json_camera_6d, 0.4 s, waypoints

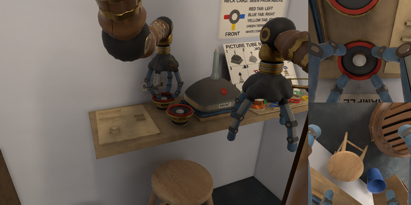R 330 79 664, 2 92 39, -92 18 -36, 195, tips 0 -110 179, 109 0 179, 0 109 179, -109 0 179. L 43 -45 961, 2 92 39, -43 36 -82, 79, tips 0 47 179, 51 0 180, 0 -51 179, -51 0 179. Camera 1180, -2 -92 -39
{"right": {"position": [0.330, 0.079, 0.664], "rotation": [0.396, 0.351, -0.849, -0.918, 0.176, -0.355], "gripper": 0.195, "thumb": [0.000, -0.110, 0.179], "index": [0.109, 0.000, 0.179], "middle": [0.000, 0.109, 0.179], "ring": [-0.109, 0.000, 0.179]}, "left": {"position": [0.043, -0.045, 0.961], "rotation": [0.902, 0.151, -0.405, -0.432, 0.365, -0.825], "gripper": 0.079, "thumb": [0.000, 0.047, 0.179], "index": [0.051, 0.000, 0.180], "middle": [0.000, -0.051, 0.179], "ring": [-0.051, 0.000, 0.179]}}

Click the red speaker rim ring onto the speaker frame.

{"right": {"position": [0.329, 0.079, 0.664], "rotation": [0.396, 0.352, -0.848, -0.918, 0.177, -0.355], "gripper": 0.195, "thumb": [0.000, -0.110, 0.179], "index": [0.109, 0.000, 0.179], "middle": [0.000, 0.109, 0.179], "ring": [-0.109, 0.000, 0.179]}, "left": {"position": [0.042, -0.037, 0.964], "rotation": [0.905, 0.147, -0.399, -0.424, 0.369, -0.827], "gripper": 0.064, "thumb": [0.000, 0.037, 0.176], "index": [0.036, 0.000, 0.176], "middle": [0.000, -0.036, 0.175], "ring": [-0.036, 0.000, 0.175]}}
